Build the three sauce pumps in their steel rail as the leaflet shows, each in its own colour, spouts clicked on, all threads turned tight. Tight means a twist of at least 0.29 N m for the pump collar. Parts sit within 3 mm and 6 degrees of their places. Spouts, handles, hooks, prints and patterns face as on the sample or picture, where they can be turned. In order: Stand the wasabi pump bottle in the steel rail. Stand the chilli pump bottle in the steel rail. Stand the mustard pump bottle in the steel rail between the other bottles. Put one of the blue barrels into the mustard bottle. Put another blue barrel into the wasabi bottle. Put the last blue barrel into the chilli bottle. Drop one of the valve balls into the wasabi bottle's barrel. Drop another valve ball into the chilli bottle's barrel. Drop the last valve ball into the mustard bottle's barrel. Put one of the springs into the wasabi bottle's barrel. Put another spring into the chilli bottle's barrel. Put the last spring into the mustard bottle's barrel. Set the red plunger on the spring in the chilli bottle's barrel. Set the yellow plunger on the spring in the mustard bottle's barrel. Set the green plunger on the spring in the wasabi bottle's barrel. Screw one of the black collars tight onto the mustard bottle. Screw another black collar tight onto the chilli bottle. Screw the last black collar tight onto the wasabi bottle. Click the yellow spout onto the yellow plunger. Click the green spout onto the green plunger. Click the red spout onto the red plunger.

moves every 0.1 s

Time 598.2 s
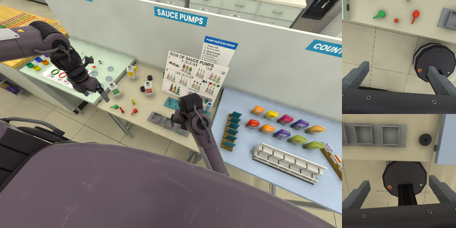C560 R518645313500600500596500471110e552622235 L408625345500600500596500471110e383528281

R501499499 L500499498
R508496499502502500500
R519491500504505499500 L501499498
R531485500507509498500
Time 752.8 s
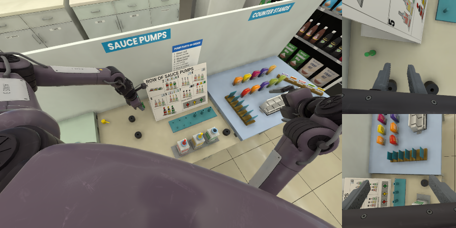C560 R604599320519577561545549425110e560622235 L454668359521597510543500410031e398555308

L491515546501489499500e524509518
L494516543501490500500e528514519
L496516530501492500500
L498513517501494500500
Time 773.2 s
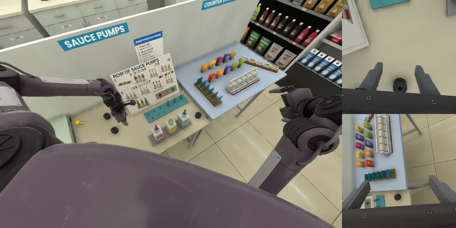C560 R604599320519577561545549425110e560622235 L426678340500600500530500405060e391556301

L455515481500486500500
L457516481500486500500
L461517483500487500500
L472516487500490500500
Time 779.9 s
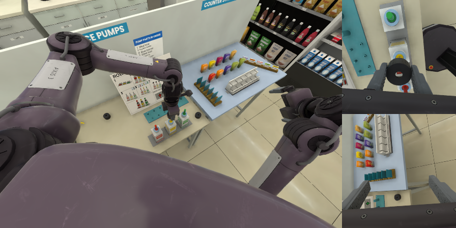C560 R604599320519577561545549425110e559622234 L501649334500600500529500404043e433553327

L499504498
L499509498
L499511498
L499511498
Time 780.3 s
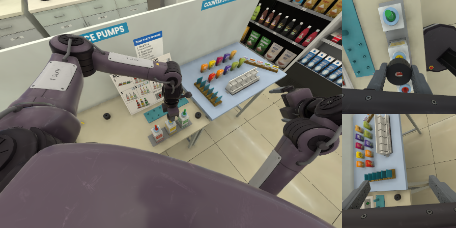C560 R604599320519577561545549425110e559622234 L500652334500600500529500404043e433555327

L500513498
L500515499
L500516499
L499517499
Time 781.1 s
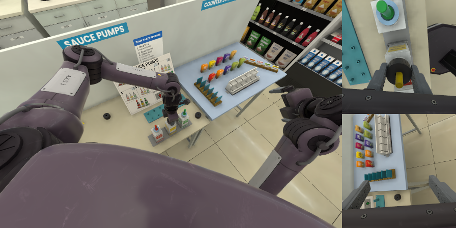C560 R604599319519577561545549425110e559622234 L500666334500600500529500404043e435562327

L500505498
hold
hold
hold
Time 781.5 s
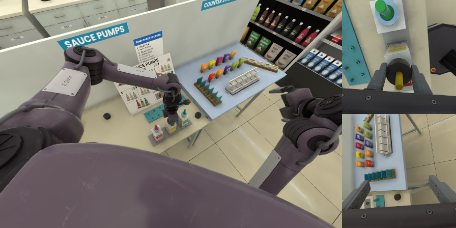C560 R604599320519577561545549425110e559622235 L500666335499600500529500404043e436563327

L499502499
L499500498
L499499498
hold
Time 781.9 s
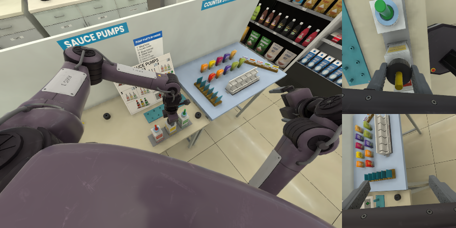C560 R604599320519577561545549425110e559622234 L500666334500600500529500404043e435563327

L500501499
L500503499e504498501
L500503499
hold
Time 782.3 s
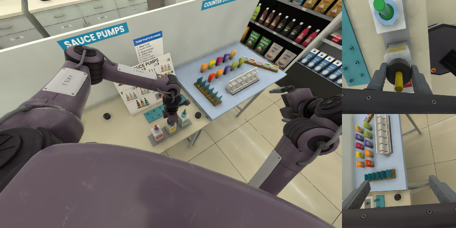C560 R604599320519577561545549425110e559622234 L500667334500600500529500404043e436562327

hold
L499500498500522500500
L499500498500543500500
L499500497500549500500
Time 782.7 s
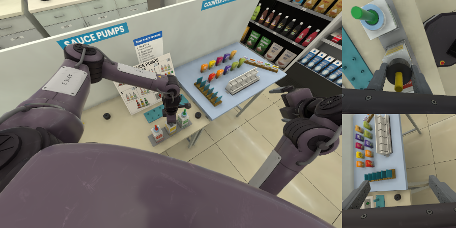C560 R604599320519577561545549425110e559622234 L500667334500600500497500400043e436561327

L500500498500549501500e509488503
L499500498500550501500
L499500498500550501500e512485503
L499500498500550500500
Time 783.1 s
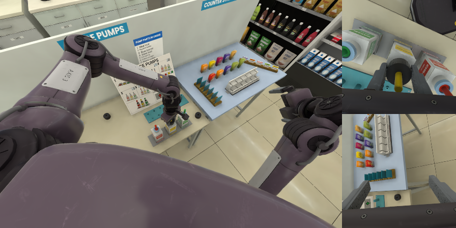C560 R604599320519577561545549425110e559622234 L500667333500600500429500430043e440555329

L499500499500550500500e505493501
L499500499501550500500
L498499499501550500500e501501500
L498499500501550500500
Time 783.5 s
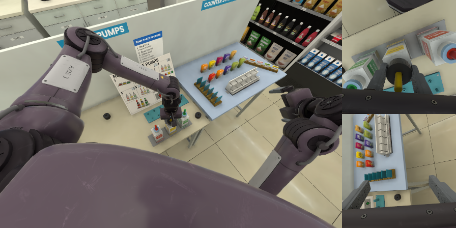C560 R604599320519577561545549425110e559622234 L500667333500600500401500490043e441552329

L498499500500549500500e500500500
L499499500501549500500e500501500
L499499500501550499500e499501500
Re499497500 L499499501500550499500e500500500
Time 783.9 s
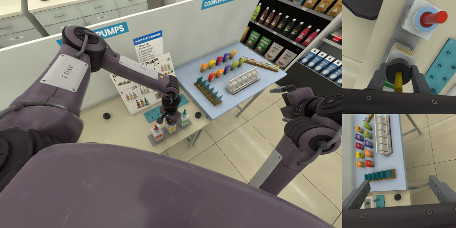C560 R604598320519577561545549425110e560623235 L499667333500600500421500561043e441551329

L500499501500550500500e501501500
Re498497499 L500500500501550499500e500502500
L500499500501550499500e501500500
L500499500500550499500e501501500
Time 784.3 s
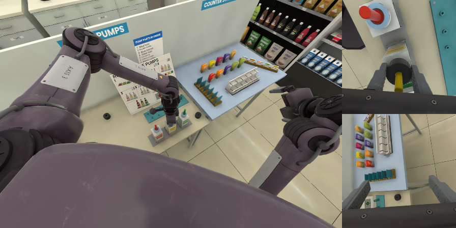C560 R604599320519577562545549425110e559622234 L499667334500600500495500600043e441552329

L500499500500550500500e501500500
L500499501500549500500e501501500
L501499500500550499500
L501499500501550499500
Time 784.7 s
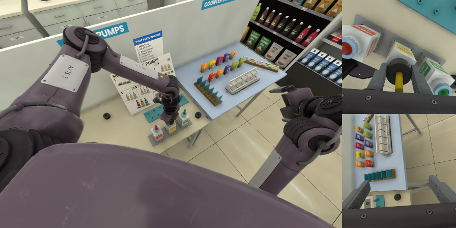C560 R604599319519577561545549425110e559622235 L499667334500600500566500575043e441551329

L501499500501546500500
L501499499500528500500
L500499499500510500500
hold
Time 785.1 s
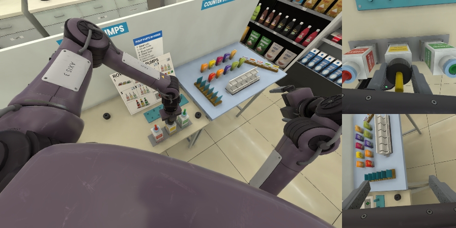C560 R604599320519577561545549425110e559622235 L499667334499600500592501539043e444547329

hold
L500499499500500499511
hold
hold
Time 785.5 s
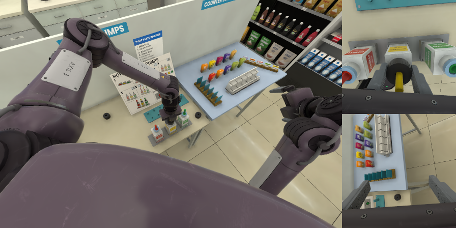C560 R604599319519577561545549425110e560622235 L499667334500600500592500539044e444547329

hold
L499499499500496500500
L499499499500477500500
L499500499500457500500
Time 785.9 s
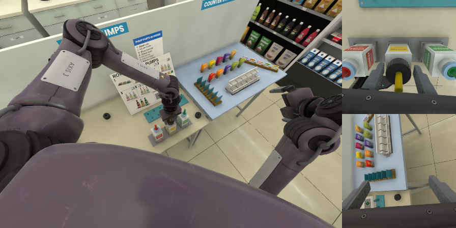C560 R604599319519577561545549425110e559622235 L499667334500600500585500553054e443549329

L499500499500448500500
L499500499500447500500
L499500499500446501500
L500499499500446501500
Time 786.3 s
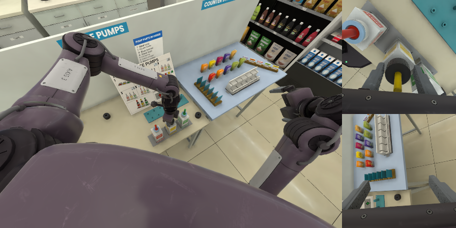C560 R604599319519577561545549425110e560622235 L499667334500600499520501598054e439556328

L500499499500447500500
L499500499500447500500
L499500499501447500500
L500499499501447500500
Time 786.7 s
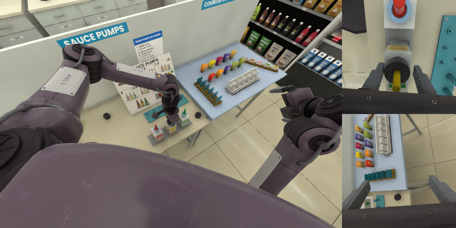C560 R604599319519577561545549425110e559622235 L499667334500600500442500582054e435562327

L500499499500446500500
L500499499500446500500e498510497
L500500499500447500500
L500500499500447500500
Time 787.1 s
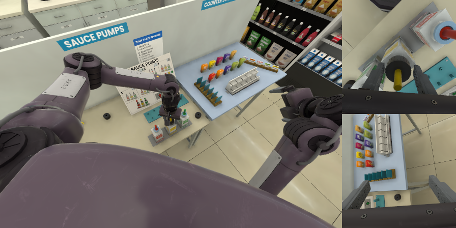C560 R604599320519577561545549425110e559622234 L499667334500600500401500514054e433567325

L499500499500446500500
L499499499500446500500
L500499499500447500500
L500499499500447500500e501508497
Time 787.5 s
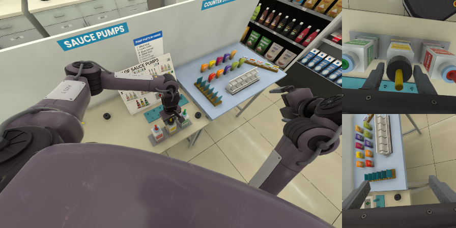C560 R604599320519577561545549425110e559622234 L499667334500600500423500437054e431573323

L500499499500446500500e503501500
L500499499500446500500e503499501
L500500499500447500500
L499499499500447500500e502501500
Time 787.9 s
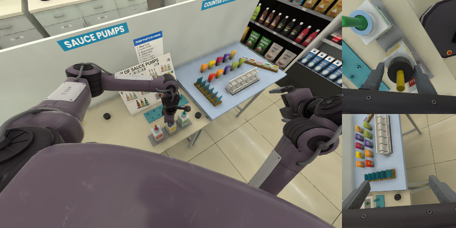C560 R604599320519577561545549425110e559622234 L499668334500600500494500400054e431574322

L499499499500446500500
L500499499500446500500e503499501
L499500498500447500500e503499501
L500499499500451500500e502499501
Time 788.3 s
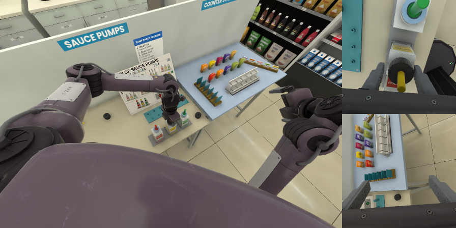C560 R604599320519577561545549425110e559622234 L499668334500600500569500428054e431574323

L500500499500469500500
L500499499500489500500
hold
hold
L500500499500501500484
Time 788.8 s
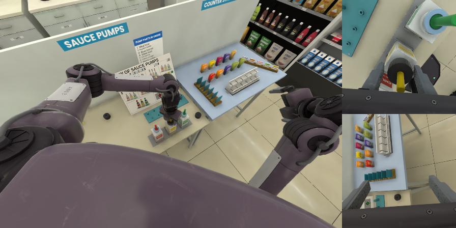C560 R604599320519577561545549425110e559622234 L499667334500600500586500450054e431574323

hold
L500499499500500500500
hold
hold
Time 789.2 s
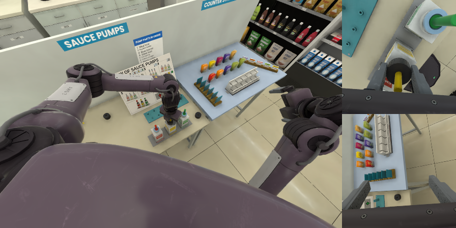C560 R604599320519577561545549425110e559622234 L499668334500600500586500449043e431574323

hold
L499499499500503500500
L499499499500521500494
L500500499500541500500
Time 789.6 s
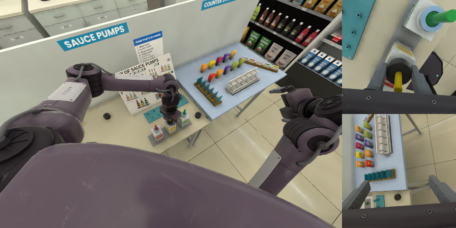C560 R604599320519577561545549425110e559622234 L499668334500600500583500444043e431574323

L500500499500549500500e505489505
L499500500500550500500
L499500500500550500500
L499500500501550500500
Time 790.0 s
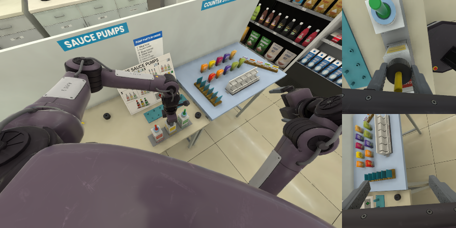C560 R604599320519577561545549425110e559622234 L499668334500600499514499401043e432569325

L499500500501550500500e507487505
L499500500501550500500
L499500500501550501500
L499500500501550501500
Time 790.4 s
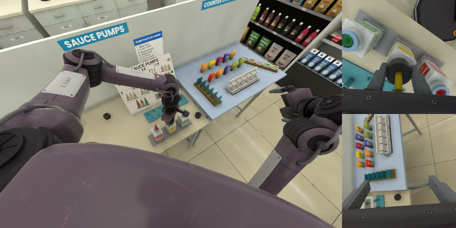C560 R604599320519577561545549425110e559622235 L500668334500600499441500419043e434564327

L499500500501550500500
L499500500501550500500e509486504
L499500500501551500500
L499500500501550500500
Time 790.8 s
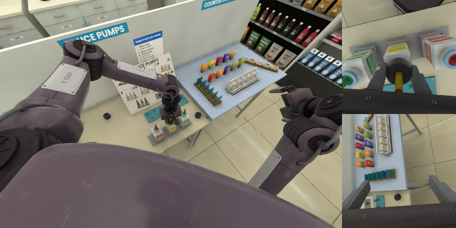C560 R604599320519577561545549425110e559622235 L500667334500600500403500474043e437558328

L499500500501550500500
L499500500501550500500
L500500500501550501500e512488502
L500500500501550501500e508494501
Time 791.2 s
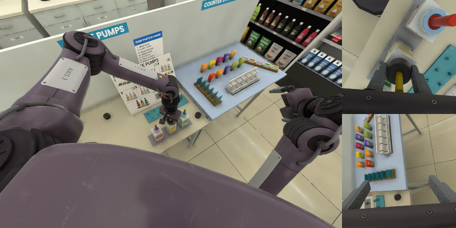C560 R604599320519577561545549425110e559622234 L499668334500600499418501557043e440554329

L499500500501550500500
L499500500501550500500e501501500
Re503502503 L499500500501550500500e500504500
L499500500501550500500e501501500
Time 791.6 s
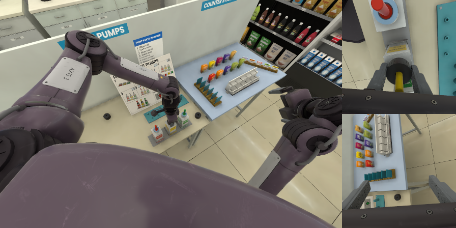C560 R604600320519577561545549425110e559622234 L499668334500600499480501598043e440553329

L500500500501550500500e502501500
L500500500501550500500
L500500500501551500500e502501500
Re503503504 L500500500501551500500
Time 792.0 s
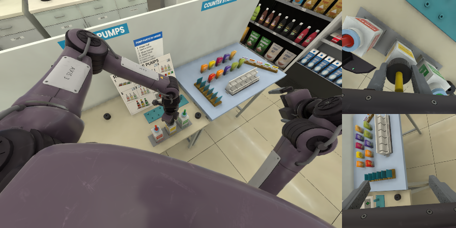C560 R604600320519577562545549425110e558623234 L499669334500600499555501584043e441554329

L500500500501550500500
L500500500501546500500
L500500499501529500500
hold
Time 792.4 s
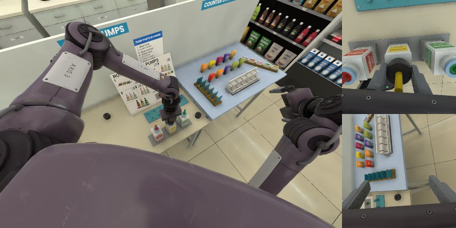C560 R604599320519577561545549425110e559622235 L499668334500600500593501536043e444549329

hold
hold
L500500499500500499511
hold
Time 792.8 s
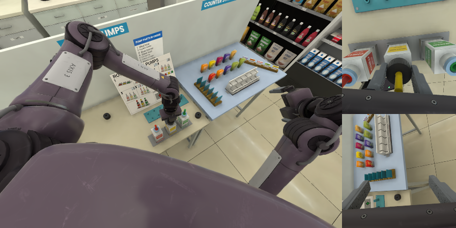C560 R604599320519577561545549425110e559622234 L499668334500600499594500535043e444549329

L500499499
hold
hold
hold
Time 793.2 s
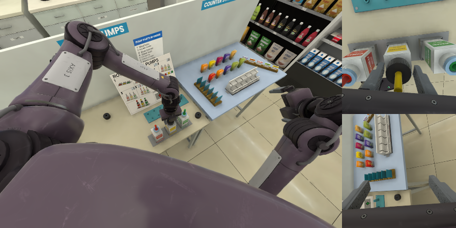C560 R604599320519577561545549425110e559622234 L499668334500600500594500535054e443549329

L499500499500488500500
L499500499500467500500
L500499499500453500500
L500499499500448500500
